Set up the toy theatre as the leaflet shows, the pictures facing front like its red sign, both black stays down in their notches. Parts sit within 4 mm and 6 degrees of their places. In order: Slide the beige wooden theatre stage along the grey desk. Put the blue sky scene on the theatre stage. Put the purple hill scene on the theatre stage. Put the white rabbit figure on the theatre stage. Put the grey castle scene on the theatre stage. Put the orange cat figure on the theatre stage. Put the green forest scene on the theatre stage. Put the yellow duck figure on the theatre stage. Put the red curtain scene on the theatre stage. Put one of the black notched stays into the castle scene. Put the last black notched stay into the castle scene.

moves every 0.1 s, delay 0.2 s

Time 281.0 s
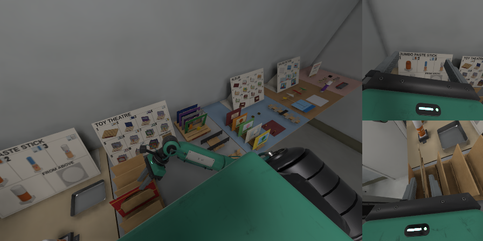C546 R455644289439560448453525585027e574648306 L336565256461530587592504539110e380635187 E470546

R494507492
R497504496
hold
hold
R502499500500500500482
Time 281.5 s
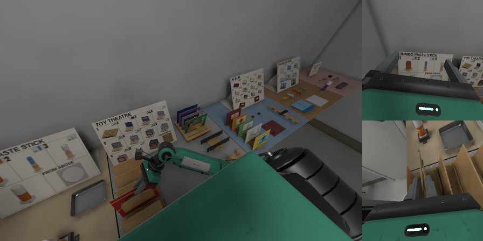C546 R451649285438559448453525584018e571650303 L336565256461530587592504539110e380635187 E470546

hold
R501499500
hold
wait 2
R502488501
R505478504
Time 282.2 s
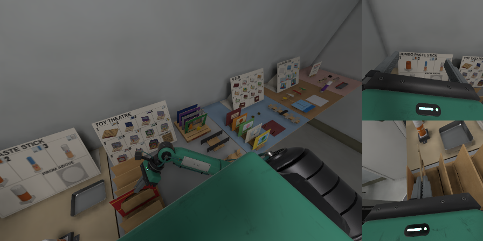C546 R451648285439559448453526584002e570650303 L336565256461530587592504539110e380635187 E470546

R518474509e507494510
R532476515e523491510
R544483521e539486509
R550490526e549480507
R552494529e554476504
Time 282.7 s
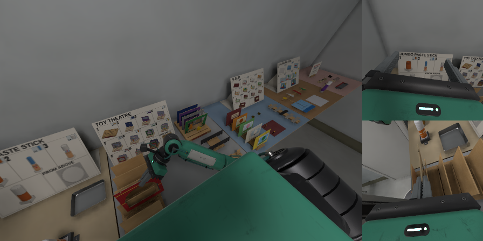C546 R460638290438559448453525585002e574647307 L336565256461530587592504539110e381635187 E470546

R551495529e554474501
R552496529e553471499
R551496529
R549496532500500501500
R546496536501500501500
